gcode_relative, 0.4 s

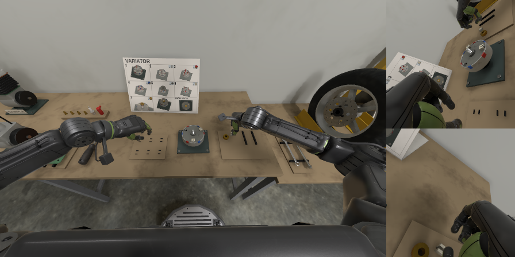R 500 -207 837, 1 1 -100, 99 -13 1, 13, tips 17 27 106, 17 66 108, 7 44 74, -10 40 66, -21 39 59. L 416 196 909, 30 -8 -95, -54 80 -24, 8, tips 15 -31 124, 15 -63 125, 6 -44 74, -10 -40 66, -21 -39 60. Base. Head -1 51. Camera 97 -1 1352, 62 -1 -78, -2 -100 0

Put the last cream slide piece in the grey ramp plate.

T1 G91 G1 X0.8 Y-8.0 Z-10.3 A-0.2 B0.0 C-1.8 S13.3
T2 G91 G1 X0.1 Y-0.3 Z0.0 A0.0 B0.0 C0.0 S7.8
